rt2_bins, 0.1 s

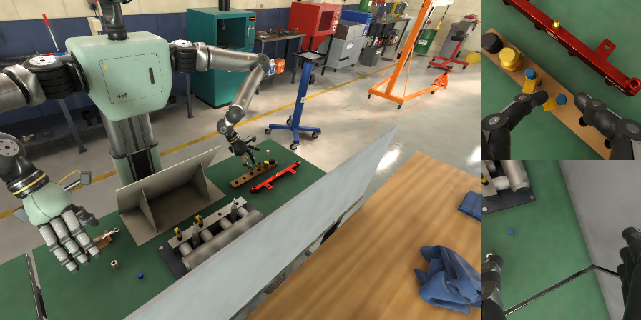R 578 -316 351, 42 27 -87, 90 -26 35, 126, tips 0 -75 145, 23 74 147, 0 74 147, -23 74 147. L 379 392 88, 48 36 -80, 60 -80 0, 28, tips 0 24 145, 23 -103 129, 0 -22 146, -23 -102 129. Base. Camera 1021 -284 833, -58 54 -61, 65 76 5

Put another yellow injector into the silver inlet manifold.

0 128 128 128 128 128 128 0 128 128 128 128 128 128 128 128 128 128 128 128 128 128 125 128 128 128 198 128 128 128 128 128 128 128 128 128 128 128 128 128 128 128
